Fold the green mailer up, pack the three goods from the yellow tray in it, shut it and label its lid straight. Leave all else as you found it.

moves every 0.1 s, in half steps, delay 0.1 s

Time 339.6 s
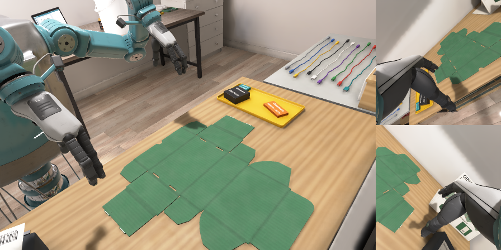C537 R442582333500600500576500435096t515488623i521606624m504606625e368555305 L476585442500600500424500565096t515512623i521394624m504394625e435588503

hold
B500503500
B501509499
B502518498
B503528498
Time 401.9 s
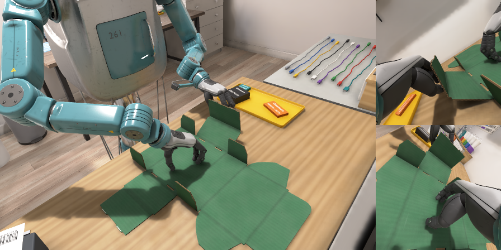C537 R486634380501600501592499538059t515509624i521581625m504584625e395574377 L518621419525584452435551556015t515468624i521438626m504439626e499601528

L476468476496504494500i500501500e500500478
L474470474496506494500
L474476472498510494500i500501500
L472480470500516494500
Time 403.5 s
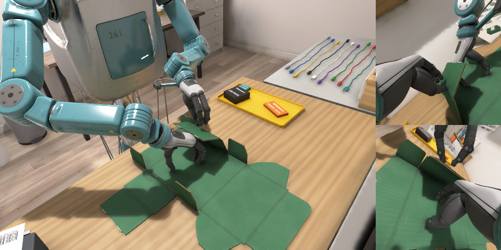C537 R486634379501600501592499538059t515509624i521581626m504584625e395574377 L499613402515584447464554576014t515468625i521439625m504439626e506597515

L515492547518556499500m500499499
L500494548518556497500t501504500i500497500m500498500
L485496545518556495500t500504500i500497500m500497500e595404521
L473498544518556495500t499504500i501496500m500496500
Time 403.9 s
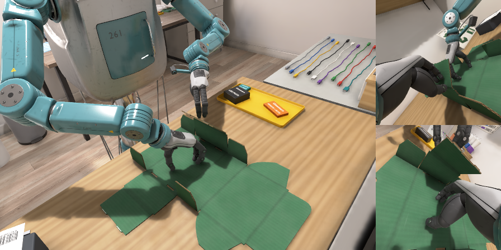C537 R486634380501600501592499538059t515509624i521581625m504584625e395574377 L499611413498590456499544590019t517470624i521436625m504437625e528580523

L461500543519556493500t499505500i501494500m500495500
L447506536519554493500t499503500
L427516513518536495500t499504500i500494500m500495500
L407526485516514495500t499503500i500497500
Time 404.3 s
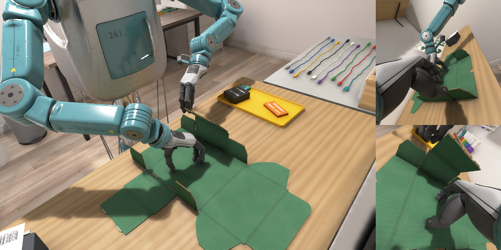C537 R486634380501600500592499538059t515509624i521581625m504584625e395574377 L487613420489595469532532589029t516474624i522430625m504432625e537566518

L398534464514496497500t500504500m500496500
L407540453510486497500e434568423
L431562459506486498500e434562447
L460582473502490498500e444554476
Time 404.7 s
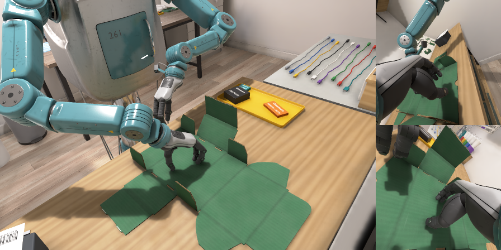C537 R486634380501600501592499538059t515509624i521581626m504584625e395574377 L468622412493597477528524593035t515478624i522428625m504428625e524579503

L483572487
L496548496
L502522498
hold
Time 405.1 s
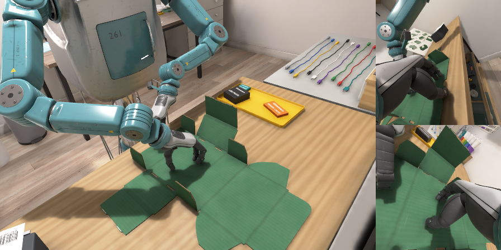C537 R486634380501600500592499538059t515509624i521581626m504584625e395574377 L465633410494597476526524593035t515478624i522428625m504428625e519585502

hold
L506506496t500501501
L511504493
L515504489t499501501
L515506489
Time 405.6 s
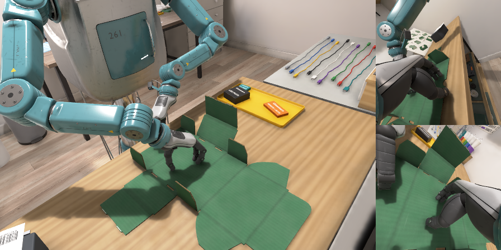C537 R486634380501600500592499538059t515509624i521581625m504584625e395574377 L466633410494597477526524593035t517478624i522428625m504428625e519584501

L511506493t498502500
L508504497t496501500
L510496497498500500500
L510486495496500502500t495500500
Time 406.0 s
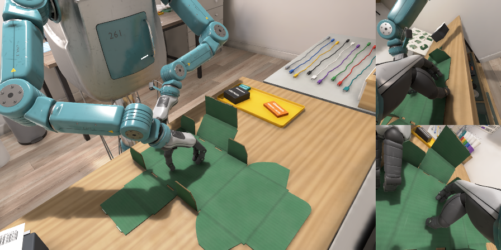C537 R486634380501600500592499538059t515509624i521581625m504584625e395574377 L467632409494597477526524594036t518479625i522428625m504428625e519583501

L510476495494500502500t494500499
L513472493492500499500t494498499
L517466489492500499500t493497499
L517460485490500499500t500499500
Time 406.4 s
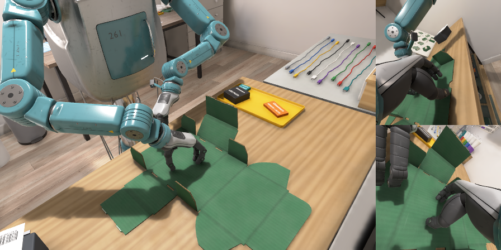C537 R486634379501600500593499538059t515509624i521581625m504584625e395574377 L468628408493596473525528592037t513480624i522428625m504428625e521582502

L521460482490498497500t503499500
L524466480490498497500
L526470474488498497500
L530476470488498495500
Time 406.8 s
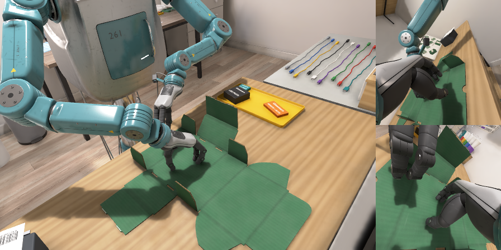C537 R486634379501600500593499538059t515509624i521581626m504584625e395574377 L473619404495594465525535590036t515479624i522428625m504428625e523580502

L532484470490498495500
L530490470492498497500
L519496481494498500500
L509500493
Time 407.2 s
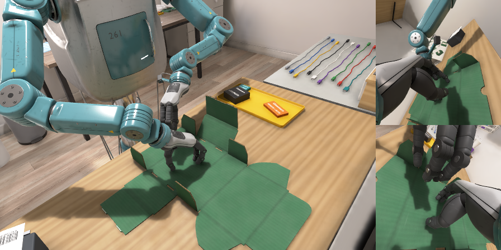C537 R486634379501600500593499538059t515509624i521581626m504584625e395574377 L479616397498591459525540588036t515479624i522428625m504428625e524579501

hold
hold
R479480480 Lt500503500i500496500m500497500
R461442461 Lt500509500i500490500m500491500
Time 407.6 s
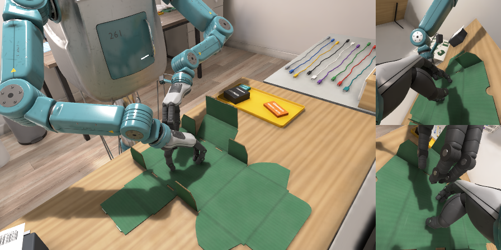C537 R486634379500600501592499538059t515510624i521583626m504584625e394573376 L480616397498591458524541588036t515479624i522428625m504428625e524579501

R452414450t500499500 Lt500514500i500486500m500486500
R443418458498498500500t500504500i500498499m500498500 Lt500513500i500487500m500487500
R429434485490490495500t500509500i500493499m500492500 L500500500
R417452516485482489500t500513501i500488500m500488501 L502500496504498500500
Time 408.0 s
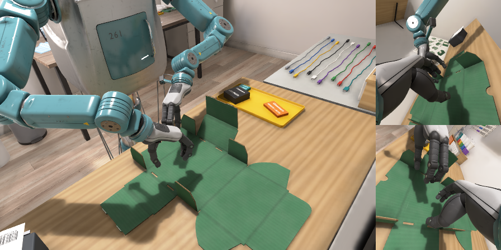C537 R475617370501600499592500539056t515512624i521582625m504583625e380565371 L480616397498591458524541588064t515492624i522413625m504413625e524579501

R412472548479476486500t500511500i500488500m500489500 L508496479518490501500e503472458
R413488568475472484500t500510500i500489500m500489500 L515492459532482500500
R414494576473470482500t500508498i500495499m500497499 L522490447540478501500
R418500576473472482500t500499500i500499500m500499500 L522496449542478503500
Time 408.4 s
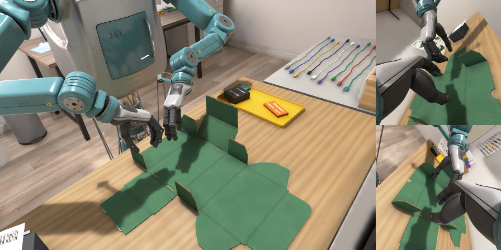C537 R457612380514598483583498555029t515525624i521568625m504569625e358557373 L482615392500596473516526595068t515494624i522412625m504412625e523571488

R433520563477474484500t500499500m499500500 L519516453538480503500
R453538543483478489500t501511497i500492498m500495499 L517542461532482502500
R476530520490486493500t500501500i500499500m500498500 L512570477518490501500
Rt500505499i500497500m500498500 L505582492
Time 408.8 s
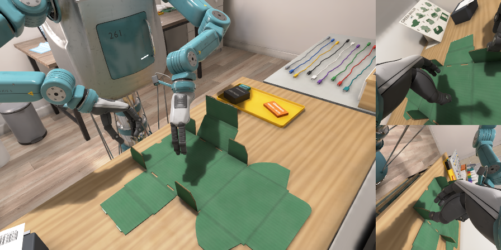C537 R444616392528592471572500569020t516531623i521564624m504567625e347552377 L486621383500600499502501600068t515494624i522412625m504412625e514567475

R500502502t501512497i500493498m500496499 L500568500500500498500
Rt500499500i500501500m500500501 L500544502
Rt500506499i500496499m500497499 L498532500
Rt499490503i500506502m500502501 L500528500
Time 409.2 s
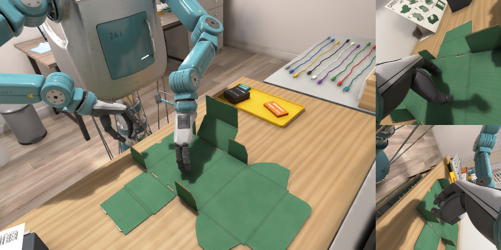C537 R444617392529591471572500570013t516535622i521562624m504565625e347552377 L486633383500600500502499600068t515494624i522412625m504412625e510572475

L500524502m500499501
Li500499500
Lm500498501
Lt501498501
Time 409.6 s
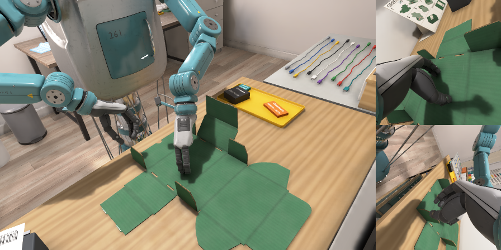C537 R444617392529591471572500570023t515528624i521566625m504566625e347552377 L486634382500600499502501600068t514496624i521413625m504413625e509572474

Li500498501
Lt502498501m501497502
Lt502497501i500497501m501496502
R500500496 Lm501496501
Lt502497500
